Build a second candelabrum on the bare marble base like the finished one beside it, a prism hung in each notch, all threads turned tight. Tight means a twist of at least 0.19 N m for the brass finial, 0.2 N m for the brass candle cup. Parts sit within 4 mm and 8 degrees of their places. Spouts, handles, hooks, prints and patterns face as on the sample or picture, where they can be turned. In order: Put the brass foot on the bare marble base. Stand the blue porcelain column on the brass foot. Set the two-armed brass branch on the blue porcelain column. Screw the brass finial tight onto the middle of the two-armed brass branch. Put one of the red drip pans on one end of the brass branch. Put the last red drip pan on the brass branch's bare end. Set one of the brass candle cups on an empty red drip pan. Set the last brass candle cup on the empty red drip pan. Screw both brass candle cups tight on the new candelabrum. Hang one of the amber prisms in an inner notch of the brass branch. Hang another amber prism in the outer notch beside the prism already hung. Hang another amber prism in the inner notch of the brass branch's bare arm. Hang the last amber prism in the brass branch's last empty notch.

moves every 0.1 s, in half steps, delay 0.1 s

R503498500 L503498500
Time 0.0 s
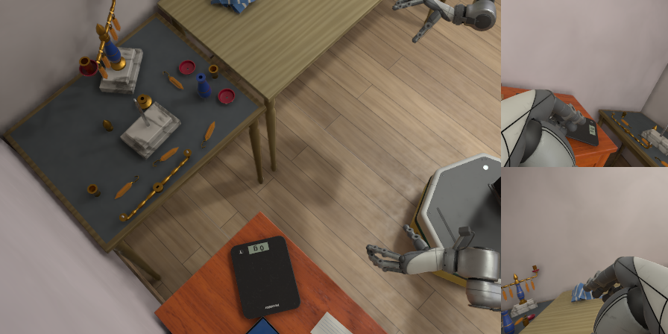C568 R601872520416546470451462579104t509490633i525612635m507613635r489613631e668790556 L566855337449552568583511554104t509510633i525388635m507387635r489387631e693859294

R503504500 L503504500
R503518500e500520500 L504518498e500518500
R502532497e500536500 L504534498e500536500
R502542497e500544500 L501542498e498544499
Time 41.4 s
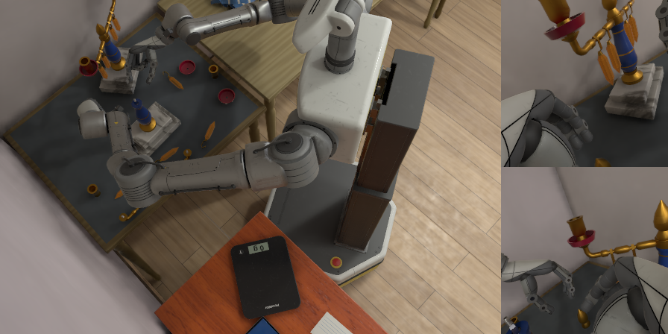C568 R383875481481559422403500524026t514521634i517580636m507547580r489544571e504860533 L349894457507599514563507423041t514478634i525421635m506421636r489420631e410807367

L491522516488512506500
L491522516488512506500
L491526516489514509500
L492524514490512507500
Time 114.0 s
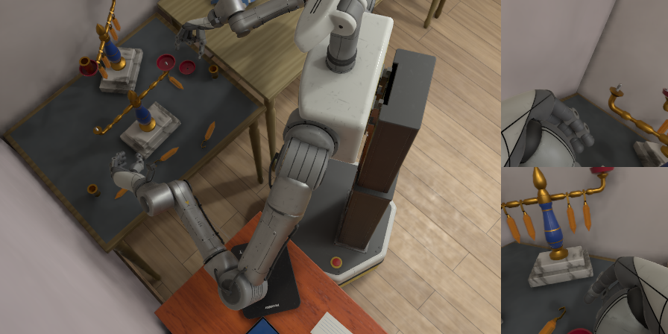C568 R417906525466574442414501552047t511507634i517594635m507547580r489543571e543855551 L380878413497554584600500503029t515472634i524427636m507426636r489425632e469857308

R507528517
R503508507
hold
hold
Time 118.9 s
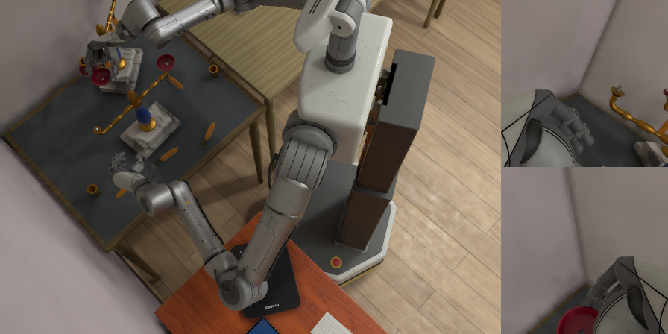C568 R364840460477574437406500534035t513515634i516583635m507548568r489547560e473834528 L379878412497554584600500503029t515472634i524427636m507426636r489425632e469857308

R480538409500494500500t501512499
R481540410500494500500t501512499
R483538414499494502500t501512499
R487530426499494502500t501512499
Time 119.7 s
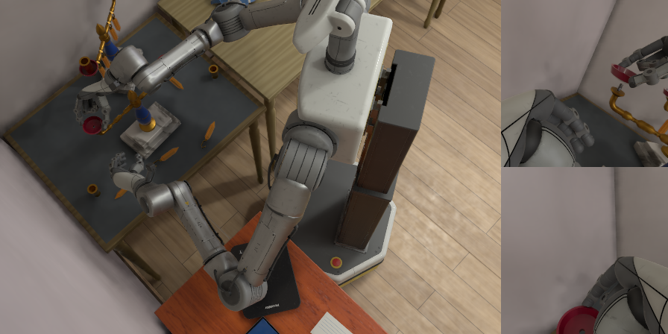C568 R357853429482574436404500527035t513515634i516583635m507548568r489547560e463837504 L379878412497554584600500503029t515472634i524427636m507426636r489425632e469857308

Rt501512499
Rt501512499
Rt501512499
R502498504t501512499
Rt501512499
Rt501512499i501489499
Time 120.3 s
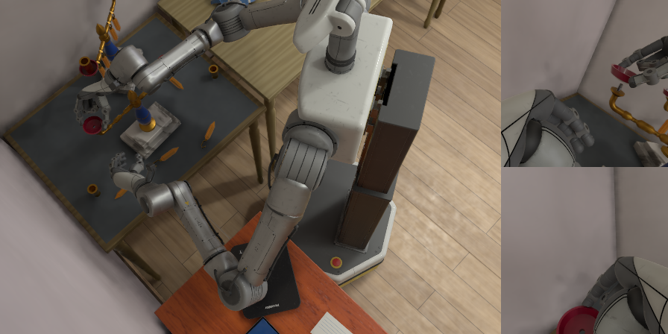C568 R357853430482574436404500527035t513515634i516583635m507548568r489547560e463837504 L379878412497554584600500503029t515472634i524427636m507426636r489425632e469857308

Rt501512499
Rt501512499
Rt501512499
R503500502t501512498
R504504501t501512498
R504508501501500498500t501512499
R504508501t500511499
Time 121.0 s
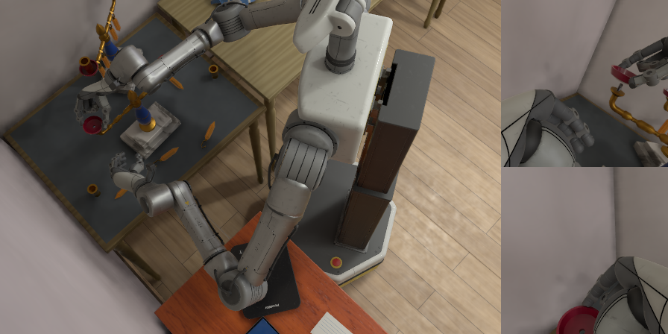C568 R357853430482575436404500527035t513515634i516584636m507548568r489547560e463837504 L380878413497554584600500503029t515472634i524427636m507426636r489425632e469857308

R503508500t500511499
R503510500t500512499
R503510502t500512499
R503510502t500512499
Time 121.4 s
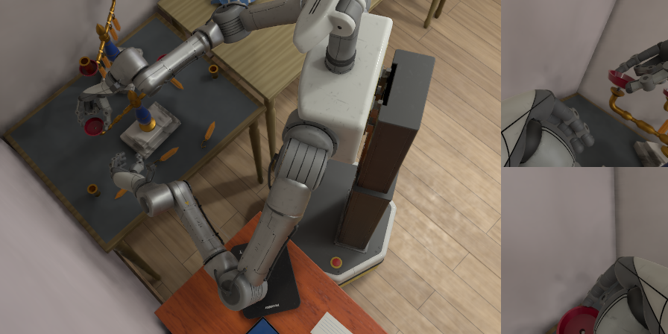C568 R357856430483575436404501527035t513515634i516584636m507548568r489547560e463838504 L379878412497554584600500503029t515472634i524427636m507426636r489425632e469857308

R504508501t500511499
R503506500t500511499
Rt500512499
Rt500512499
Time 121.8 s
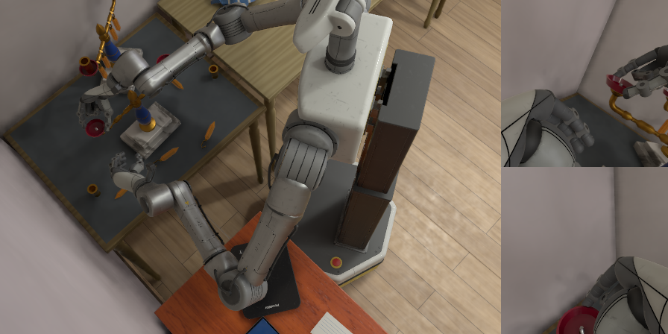C568 R357858430483575436404501527035t513515634i516584636m507548568r489547560e464839503 L379878413497554584600500503029t515472634i524427636m507426636r489425632e469857308

Rt500512499
Rt500510499i501489499
R503496502t500505500i500495500 L491504499492500501500t499504500i500496500m500497500r500497500
Rt500499500i500501500 L474512496480502500500t499507500i500492500m500493500r500493500
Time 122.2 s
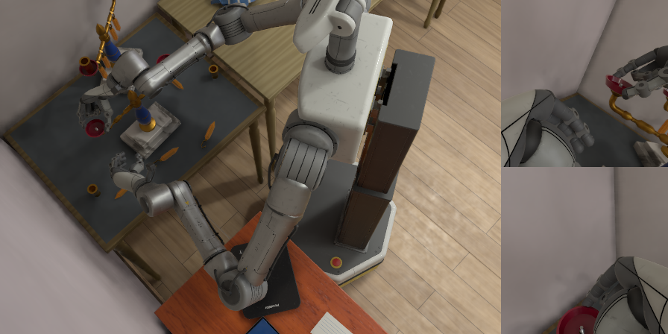C568 R357858430483575436404501527035t513515634i516584636m507548568r489547560e464839503 L379878412497555584600500503030t515472634i524427636m507426636r489425632e469857308

R503496502 L460520493470504500500t499507500
R504498501 L453524490464504501500e428450504
Rt500499500i500501500 L451524489463506503500e427450512
R504498501t500498500i500502500 L451522489463506503500
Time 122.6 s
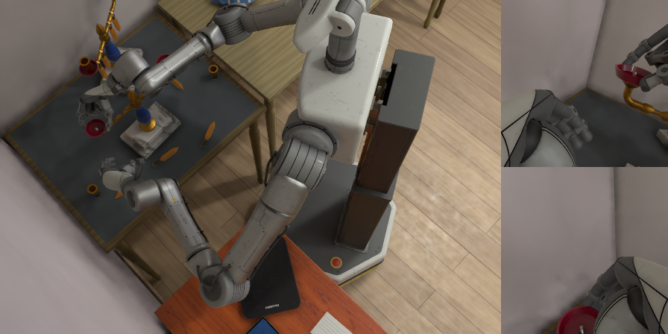C568 R357858430483575436404501527038t512513634i516586636m507548568r489547560e464839503 L370884410499572570600501500044t514479634i524419636m507419636r489419632e458850309

Rt499494500i500507500m500499502r500499502 L453522490462504502500
Rt499493500i500508500m500499506r500498505 L453524490462504502500
R508480516t499496500m500498508r500499506 L451524492463504503500
R515458538t500499500m500499508r500499506 L451526492463504503500
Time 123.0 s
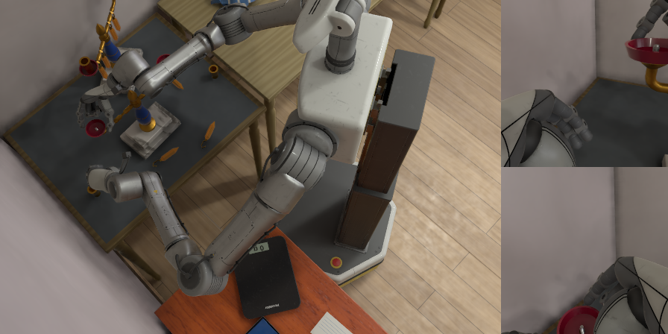C568 R357858430483575436404501527047t511507634i516593636m507547572r489545564e464839503 L359891407500588548600502496044t514480634i524419636m507419636r489418632e445842314

R527452559497502500500t500501500m500500506r500499505 L453526493462504502500
R539460575493506503500r500498504 L453524493462504502500
R551474584492508504500m500501502e547518571 L453524493463506503500
R557482588490510503500t500499500e556522573 L455526494466506503500
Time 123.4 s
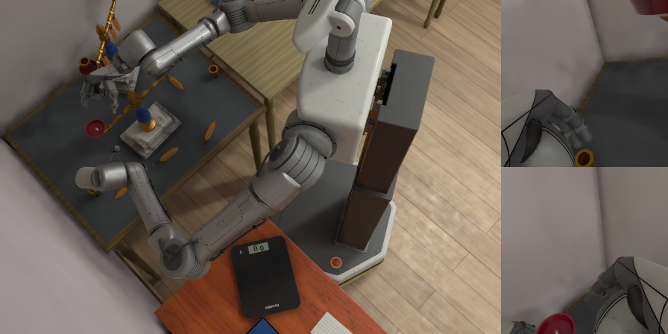C568 R363849443479573435405500530047t511507634i516594636m507547579r489543570e468840514 L348897404501598522600501492044t514480634i524419636m507419636r489418632e435838323

R560488588490512503500t501503500i500497500r500500501e563528566 L460522493469504502500
R560490588489512505500t501506500i500494500e569528562 L469518495473502503500
R560490588489510505500t502509500i500491500 L482510497483502503500
R560490591489510505500t502510500i500490500
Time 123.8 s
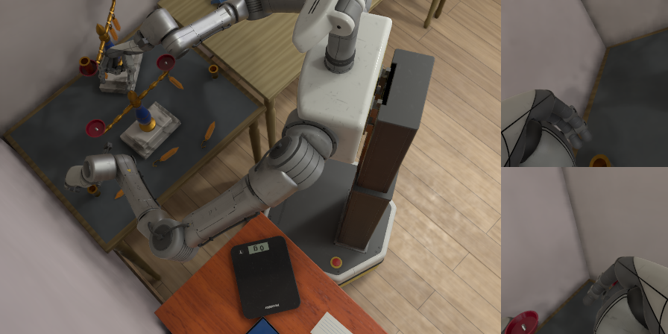C568 R375846462471567432408499538041t512511634i516590636m507547580r489543571e482846529 L339903401500600501599500488044t514480634i524419636m507419636r489418632e428836334

R559488589489512505500t502510500i500489500
R558490587490512503500t501508500i500489500
R551492576490510503500t501507500i500494499
R540494561493508503500t499497500e554502534
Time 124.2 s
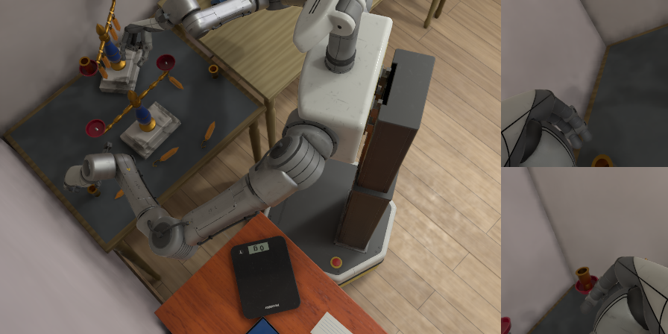C568 R387844481463561430411500546023t514523634i516576636m507547580r489543571e499850540 L339903401500600500599500488044t514480634i524419636m507419636r489418632e427835336

R525496538496504502500t500502500i501493499m500500499r500500499
R511496515t500501500i500499500m500500501r500501500
Rt501505500m500500501r500501500
Rt500502500i499500500r500500501
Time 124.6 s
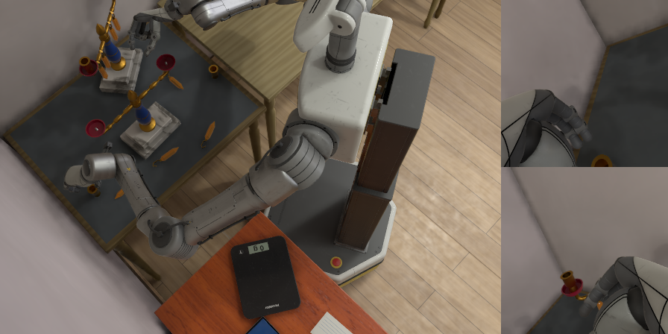C568 R390843487461559429413500549019t514525634i517573635m507547580r489544571e507850545 L339903401500600500599500488044t514480634i524419636m507419636r489418632e427836336

Rt500501500i499502500r500499500
hold
L503504500t500499500i500501500r500501500
Rt500502500i500499500 L503530500
Rt501506499i501494499m500500498r500500499 L503552500
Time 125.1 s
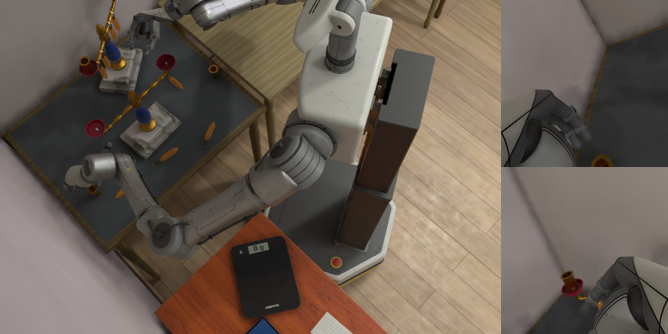C568 R390843487461559429413500549019t515526634i516575635m507547581r489543571e507850545 L339903401500600500599500488044t514480634i524419636m507419636r489419632e427836336

Rt501511498i502490498m500500496r500500497 L503558500e506524526
Rt501511498i501490498r500500497 L503548500502500501500t500498500i500503500m500503500r500503500
Rt499496501i499504501m500500502r500500501 L504528498t501495500i500506499m500506499r500506500
Rm500500502 L504510498i500506499r500506500
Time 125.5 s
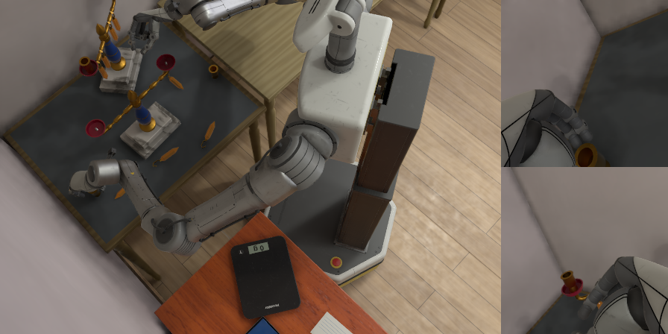C568 R390843487461559430413500549005t516536633i518566633m507547577r489543569e507850545 L339915401500600500599500488042t514478634i524421636m507420636r489420632e429841340

Ri499507502m500500502 Lt501496500i500505500m500505500r500506500
Rm500500501 Lt501496500i500503500m500504500r500506500
L502498501i500504500m500504500r500506500
Lt501496500i500505500m500505500r500506500
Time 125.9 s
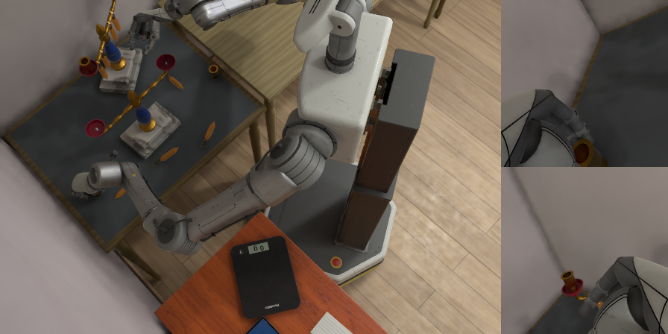C568 R390843487461559429413500549016t515528634i516573636m507547580r489543571e507850545 L339916401500600500599500488030t515473634i524427635m507427635r489428632e429842340

Lt500501500m500499500r500506500
Lt500496499i500501500m500500499r500501500
Lt501489498i500502499m500502499
Lt501486497i500504498m500503499
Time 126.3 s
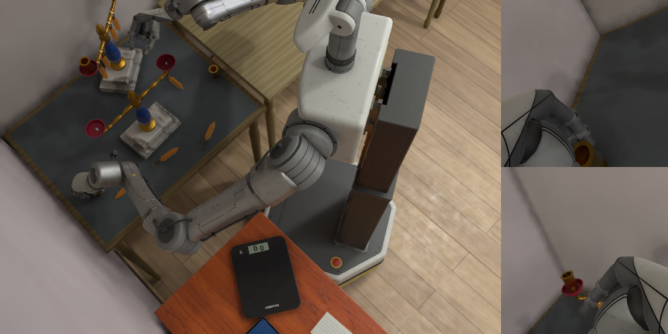C568 R390843487461559429413500549016t515528634i516574636m507547580r489543571e507850545 L339916401500600500599500488027t515473634i525430636m507428635r489435632e429842340

Lt500492498i500503498
Lt500492498i499505498
Lt500492498m500504499
L503488500t500491498i499506499r500501500
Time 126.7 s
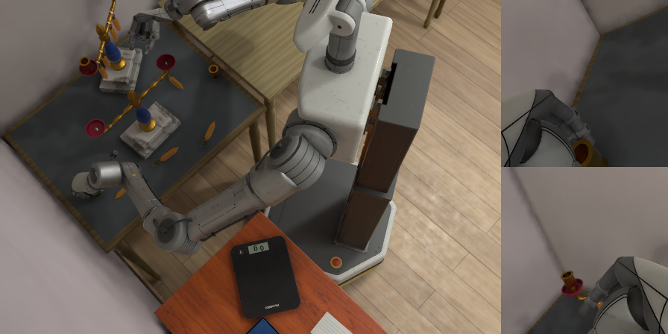C568 R390843487461559429413500549016t515528634i516574636m507547580r489543571e507850545 L339916401500600500599500488025t515470634i525429635m507428635r489433632e429842340

L503460500t500491498
L504432501500498500500t500491498
L513416507t501489498m500505499
L523412512500498500500t501488497i499507498e486462478
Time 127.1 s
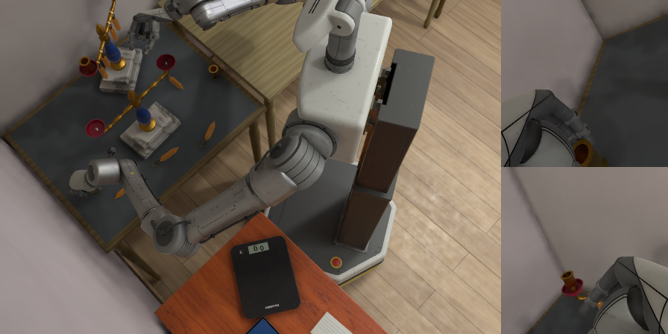C568 R390843487461559429413500548016t515528634i516574636m507547580r489543571e507850545 L339909401499600500599501489025t515470634i525430635m507428635r489434632e428839337

L533406516500496500500t501486496i499508498m500505498
L540400519498496499500t501486496
L541396522500494497500t501485496i499509498m499507498r500501500
L541398522500494497500t501486496e483460493
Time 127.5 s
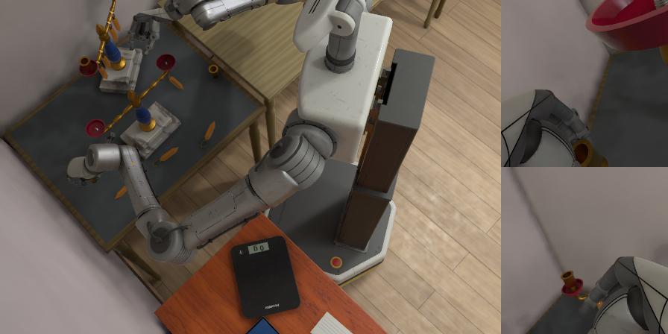C568 R390843487461559429413500548016t515528634i516574636m507547580r489543571e507850545 L347887405499600500600501492024t515469634i525430635m507428635r489434632e426829330

L542398523498496499500t501486496e482458497
R503498500 L544398522498496499500t501485496e482460501
L541398522501494498500t501485496e480462510
L541398525500494497500t501485496e478460516
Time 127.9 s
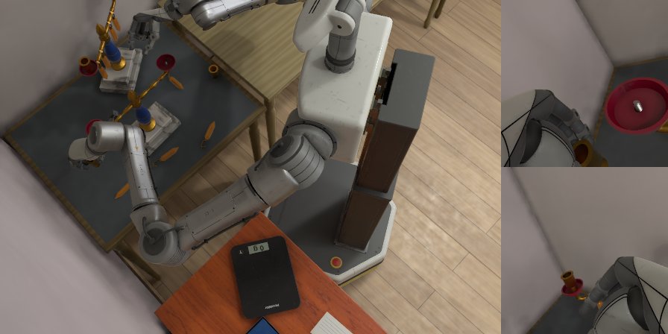C568 R390843487461559429413500548016t515528634i516574636m507547580r489543571e507850545 L354868409499600500600501495024t515470634i525430635m506429636r489435632e424823329

L539398531498492499500t501485496e474460528
L531410542498490499500t501485496e470464545
L511444563500486497500t501485496
L493478574500484497500t501485496
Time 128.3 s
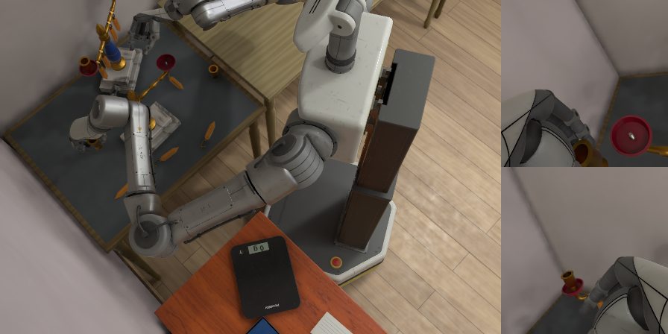C568 R390843487461559429413500549016t515528634i516574636m507547580r489543571e507850545 L361848415499600500600501501024t515470634i525430635m506429636r489435632e419815333

L481506568500484500500t500485496
L480520548499488502500t500485496
L489514522t500485496
Lt500485496
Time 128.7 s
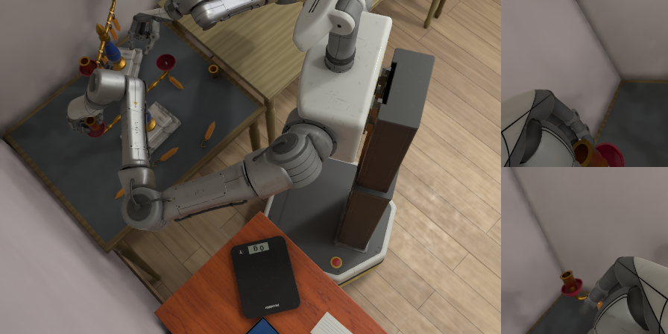C568 R390843488461559429413500549016t515528634i516574636m507547580r489543571e507850545 L358847429500600500599500512024t515470634i525430635m506429636r489435632e414815350

Lt500485496
Lt500486496
Lt500486496
Lt500486496
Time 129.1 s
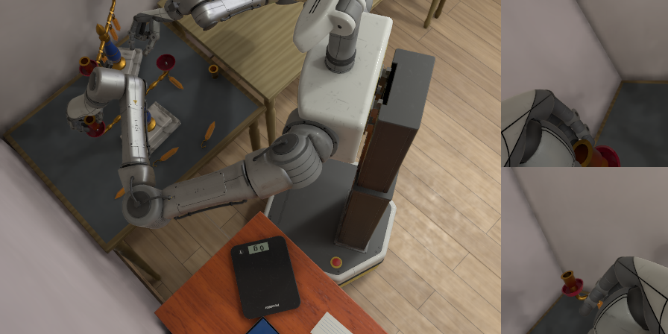C568 R391843487461559430413500549016t515528634i516574636m507547580r489543571e507850545 L358848430500600500599500513024t515470634i525430635m506429636r489435632e414816351

L500498500t500485496
L501498498t500485496
Lt500485496
Lt500485496
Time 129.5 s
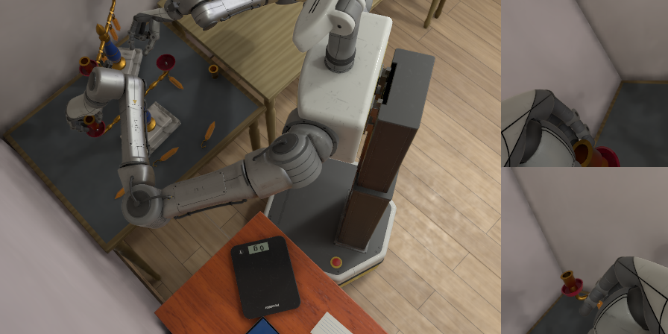C568 R390843487461559429413500549016t515528634i516574636m507547580r489543571e507850545 L357848430500600500599500513024t515470634i525430635m506429636r489435632e414816351

Lt500486496m501507497
Lt500486496
L501500498499500502500t500485496m500507497
L502506497496500505500t500485496
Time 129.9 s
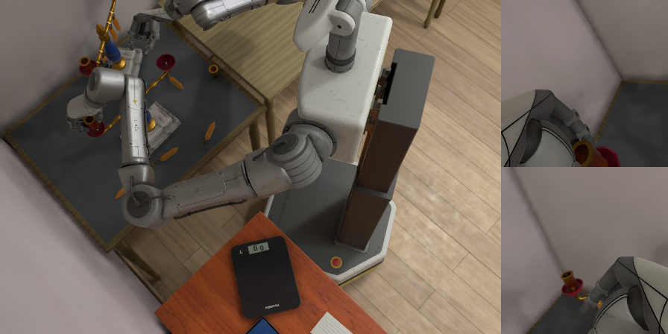C568 R390843487461559429413500549016t515528634i516574636m507547580r489543571e507850545 L357848430500600499599500513024t515470634i525431635m507429635r489435632e414816351

L504508498t500485497
L504508498499500502500t500485497
L503508500t500485496
L503510500t500485496
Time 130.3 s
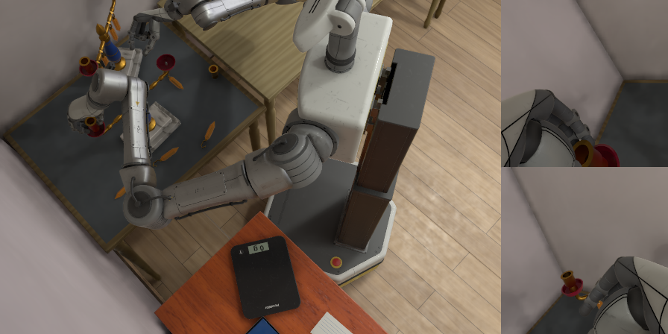C568 R390843487461559429413500549016t515528634i516574636m507547580r489543571e507850545 L357850429498600498599503513024t515470634i525431635m507429635r489435632e415817351

L503506500t500485496
Lt500485496
Lt500485496
Lt500485496
Lt500485496
Rt500499500i500502500m500500501 Lt500485496
Rt498491502i501509502m499500509r500499506 Lt500485496
Rt497481502i502523502m498513535r499499525 Lt500485496
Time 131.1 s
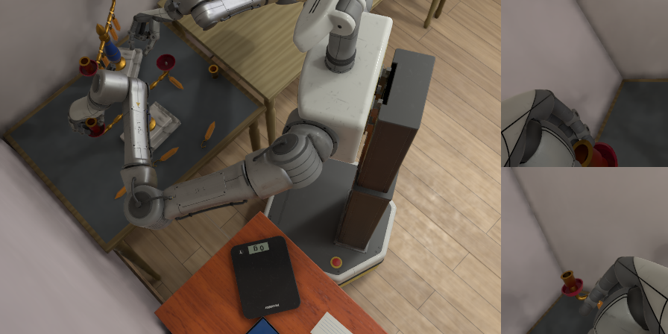C568 R390843487461559429413500549017t515528634i516574636m507547580r489543571e507850545 L357851429498600498599502513024t515470634i525431635m507429635r489435632e415817351

Rt495470500i506531500m498540550r498526552 Lt500485496
Rt496476498i506523498m499561540r498564551 Lt500485496
Rt497483497i506515497m501550517r500562530 Lt500485496
Rt499491497 Lt500485496
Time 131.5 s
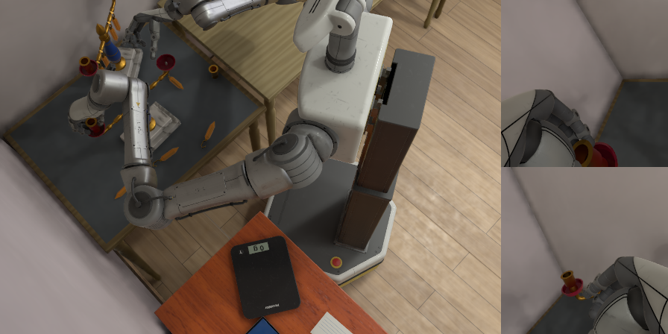C568 R390843487461559429413500549081t510499635i522606637m505585633r487569626e507850545 L357851429498600498599502513024t515470634i525431635m507429635r489435632e415817351

Rm501509500r501513499 Lt499485496
Rr501509499 Lt499485496
R509502509506496499500t500503500i500497500m501495500r500498499 Lt499485496
R518510526513490499500t501506501i500493501m500490500r500491500 Lt499485496
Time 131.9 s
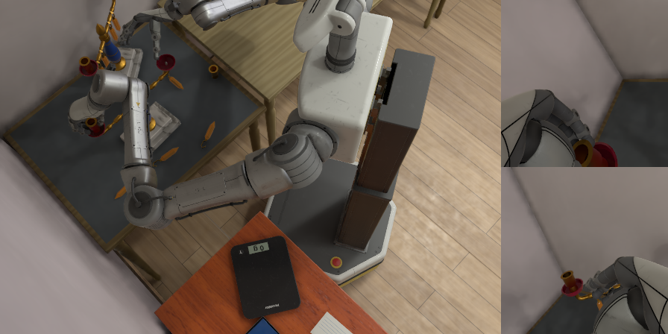C568 R390843487461559429413500549104t509491633i525612635m506612636r488610632e507850545 L357851429498600498599502513024t515470634i525431635m507429635r489435632e415817351

R525518540520482500500t501509501i500491500m500489500r500489500 L503500500t499485496
R532522548526478499500t502510501i500491500m500490500r500490500 Lt499485496
R535526547527476497500t502510500i500491500m500490500r500490500 Lt499485496
R538532543527476497500t502510500i500490500m500489500r500490500 Lt499485496
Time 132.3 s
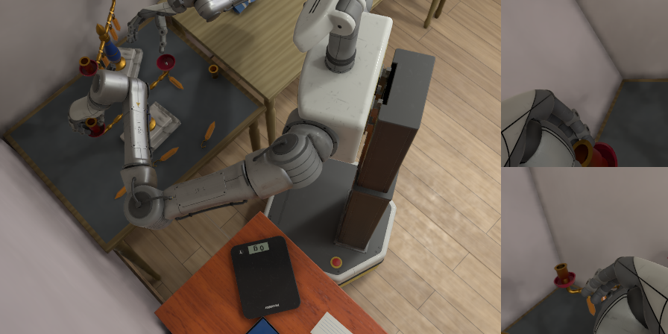C568 R396848496470570435407493535081t511502634i525600636m506598635r489597631e514840556 L357851430498600498599502513024t515470634i525431635m507429635r489435632e415818351

R540538537528476498500t502510500i500490500m500489500r500490500 Lt499485496
R543546529528476498500t502510500i500489500m500489500r500490500 Lt499485496
R545552523528476498500t502510500i500490500m500495500r500495500 Lt499485496
R548556520527476497500t501503500i500496500m500496500r500496500 Lt499485496
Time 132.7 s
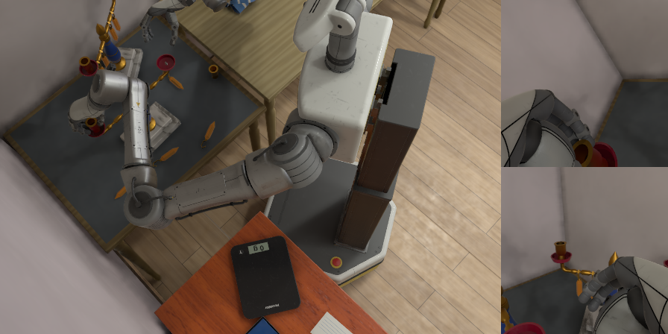C568 R405858505482583447402489516055t513514634i525586636m506584636r489584632e522832563 L357851430498600498599502513024t515470634i525431635m507429635r489435632e415818351

R549562514527476497500t500503500i500496500 Lt499485496
R550564509528476498500t500499500i500499500m500499500 Lt499485496
R552568506528476498500t500505499i500496499m500499499 Lt499485496
R552570506527476497500t500501500i500499500m500499500 Lt499485496
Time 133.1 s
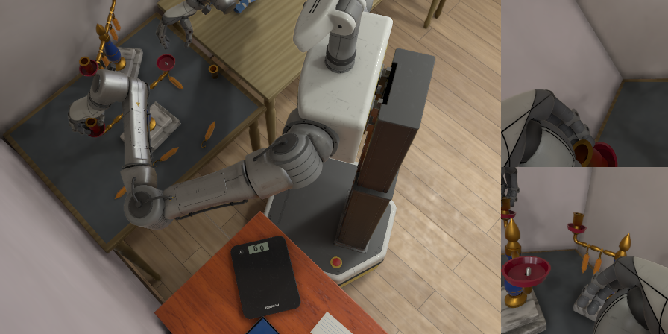C568 R415870508490592461401489499048t513518634i525582636m506582636r489582632e526829565 L357851430498600498599502513024t515470634i525431635m507429635r489435632e415818351

R554572504527476497500t500501500i500499500e516496505 Lt499485496
R555574503528476498500t500504500i500498500m500498500e516500502 Lt499485496
R555574503528478498500t500501500i500501500m501500500 Lt499485496
R555572503527478497500i500501500m500501500 Lt499485496
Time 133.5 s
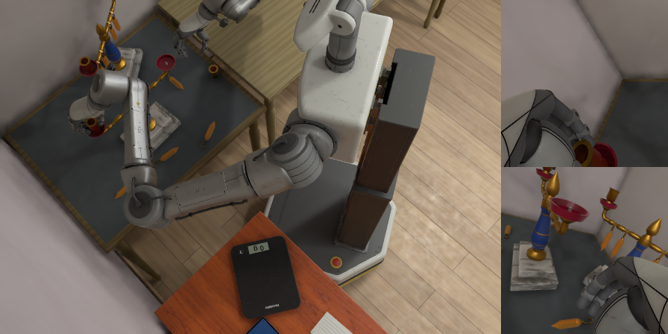C568 R426887510497598480403492479044t514520634i525580635m506581635r489582632e531829566 L357851430498600498599502513024t515470634i525431635m507429635r489435632e415817351

R550564502524478498500m500501500 Lt499485496
R539550501521482498500 Lt499485496
R526534502514490498500 Lt499485496
R512514501506496499500 Lt499485496
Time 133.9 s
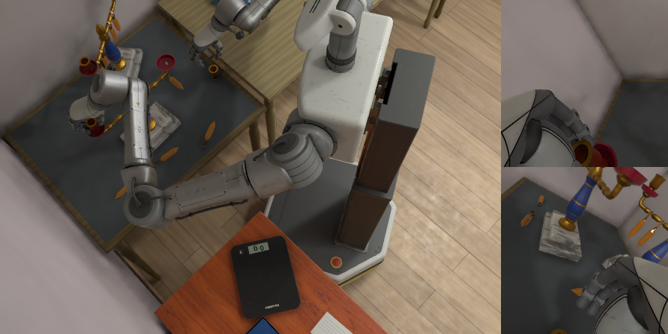C568 R437901512499600498407499463044t514520634i525581635m506581635r489581632e535832566 L357851430498600498599502513024t515470634i525431635m507429635r489435632e415817351

Lt499485496
Lt499485496
Lt499485496
Lt499485496
Lt499485496
R501498496 Lt499485496
Lt499485496
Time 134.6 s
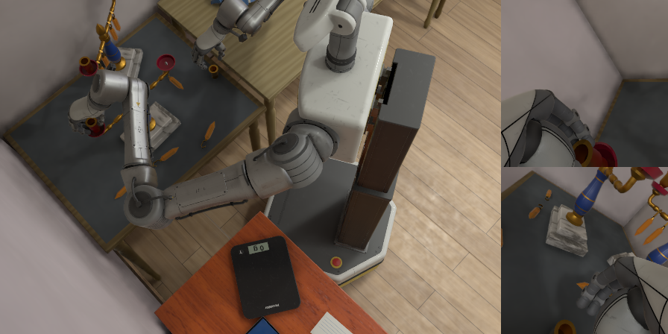C568 R438903512500600500408500462045t514520634i525581635m506581635r489581632e536833565 L357851430498600498599502513024t515470634i525431635m507429635r489435632e415817351

R500498497 Lt499485496
Lt499485496
Lt499486496
R501502498t500501500i500499500m500499500r500499500 Lt499485496
R502516497t500504500i500498500 Lt499486496
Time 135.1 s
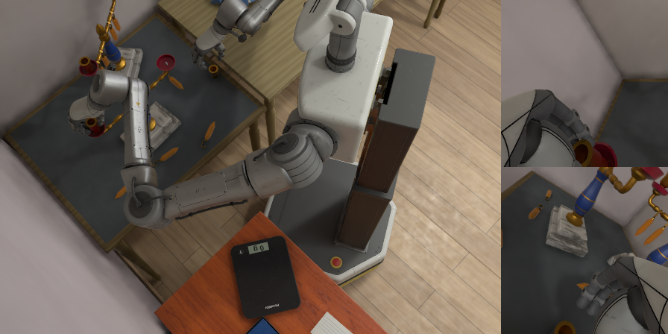C568 R438903512500600500408500462045t514520634i525581635m507581635r489581632e535833565 L357851430498600498599502513024t515470634i525431635m507429635r489435632e415817351

R504534498t500501500i500499500 Lt499486496
R504542498 Lt499486496
R504542498i500501500 Lt499486496
R503538500 Lt499486496
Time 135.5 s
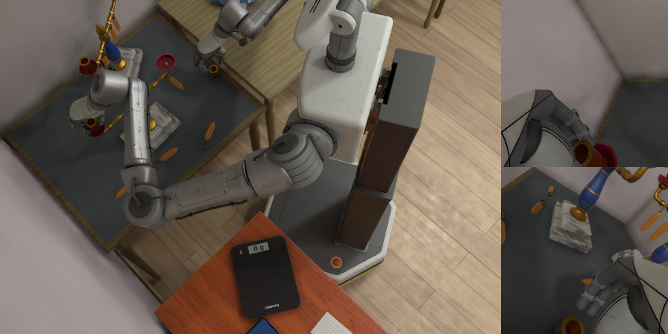C568 R438909512500600500408500462042t514522634i525579635m506580635r489581632e536836563 L357851430498600498599502513024t515470634i525431635m507429635r489435632e415817351

R501532498t500501500i500498500m500498500r500498500 Lt499485496
R502520497t501504500i500495500m500495500r500494500 Lt498486496
R504510498i500495500m500495500 Lt498486496
Rt501504500i500495500m500495500r500494500 Lt498486496
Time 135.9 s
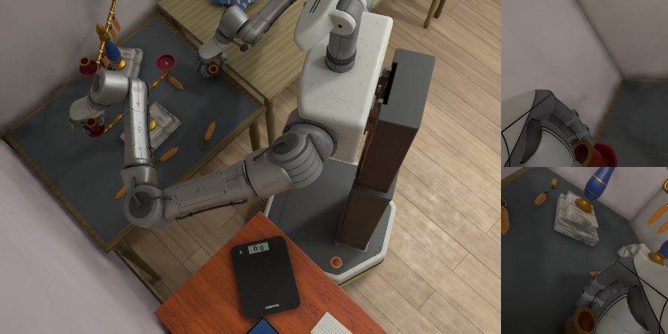C568 R438916512500600500408500461039t514523634i525578635m506578635r489578632e536841561 L357852430498600498599503513024t515470634i525431635m507429635r489435632e415817351

Rt500503500i500495500m500495500r500494500 Lt498486496
Rt500503500i500495500m500495500r500494500 Lt498486496
Rt501503500i500495500m500495500r500494500 Lt498486496
Rt501504500i500495500m500495500r500494500 Lt498486496
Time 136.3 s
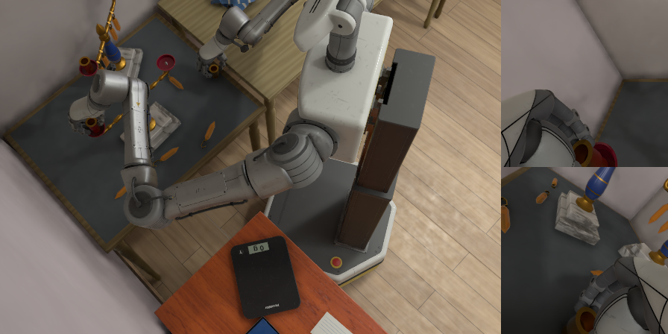C568 R438917512500600500408500462028t515527634i525571635m506571635r489570632e536841561 L357852430498600498599503513024t515470634i525431635m507429635r489435632e415817351

Rt500501500i500499500m500499500r500496500 Lt498486496
Rt500507499i499497499m500499499 Lt498486496
Rt501514497i499494498m500498499 Lt498486496
Rt501516496i499492497m500496498 Lt498486496
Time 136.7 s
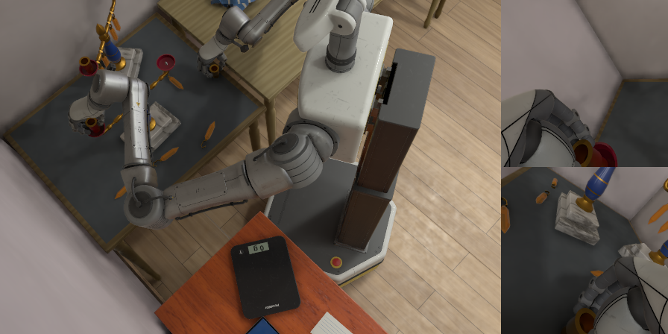C568 R438916512500600500408500462026t515527634i525569636m506570636r489564632e536841561 L357852430498600498599503513024t515470634i525431635m507429635r489435632e415817351

Rt501515496 Lt498486496
Rt501516496i499489497m500493498r500498500 Lt498486496
R501494498t501511497i499491498m500494498 Lt498486496
R501468498t500510498 Lt498486496
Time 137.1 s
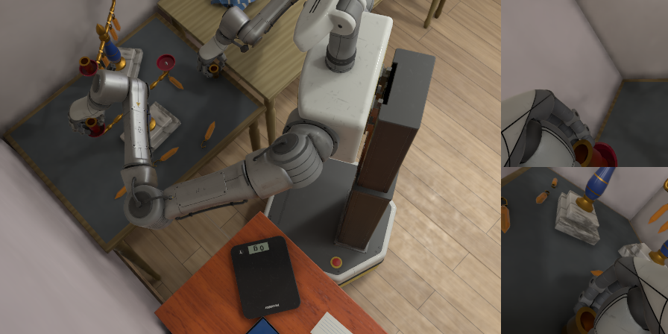C568 R438917512500600500408500462024t515530634i525569635m507570635r489564632e536841561 L357852430498600498599503513024t515470634i525431635m507429635r489435632e415817351

R498438499500498500500t501511497i499492498 Lt498486496
R494418495500492500500t501511497i499493498 Lt498486497
R487412493500486500500t501513497 Lt498486497
R481404491500478500500t501514497i499492498 Lt498486496
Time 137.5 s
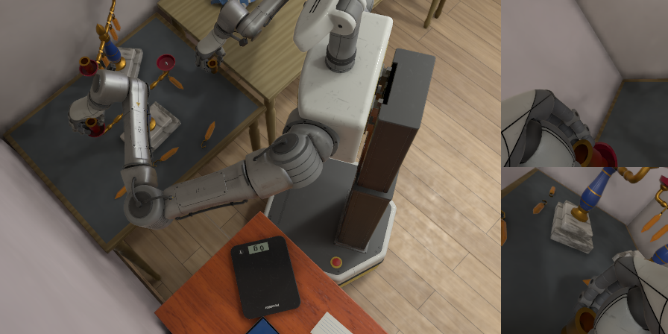C568 R438906511500600500409500459024t515529634i525569636m507569635r489562632e535834564 L357852430498600498599503513024t515470634i525431635m507429635r489435632e415817351

R477396488500472500500t501516496i498491497 Lt498486496
R473392486500470500500t501516496i498490497m500494498 Lt498486496
R473392486498470499500t501516496 Lt498486496
R473392486500470497500t501516496 Lt498486496
